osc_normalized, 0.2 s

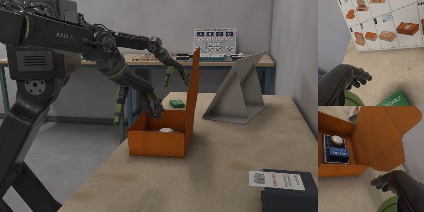R 313 -278 176, 0 0 -100, 82 57 0, 96, tips 15 -10 124, 21 103 125, 4 104 125, -13 105 122, -28 104 103. L 489 492 114, 1 1 -100, -98 -19 -1, 92, tips 15 7 124, 21 -100 126, 4 -100 125, -13 -100 122, -27 -97 106. Base. Camera 350 -1156 434, 3 97 -25, 100 -4 -2

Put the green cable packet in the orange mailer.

[0.000, 0.000, 0.000, 0.000, 0.000, 0.000, -1.00, 0.000, 0.000, 0.000, 0.000, 0.000, 0.000, 0.000, 0.000, 0.000, 0.000, 0.000, 0.000, 0.000, 0.000, 0.000, -0.002, -0.011, -0.172, -0.006, 0.000, 0.000, -0.90, 0.000, 0.000, 0.000, 0.000, 0.000, 0.000, 0.000, 0.000, 0.000, 0.000, 0.000, 0.000, 0.000, 0.000, 0.000, 0.000, 0.000, 0.000]
